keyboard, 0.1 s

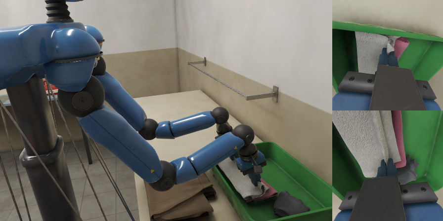R 305 622 782, 28 96 6, 93 -29 21, 5. L 263 622 968, 28 96 6, 93 -29 21, 5. Base. Camera 702, -3 36 93, 100 7 0

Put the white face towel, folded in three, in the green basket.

R> d4 f2 w2 x1 L> d4 f2 w1 x5
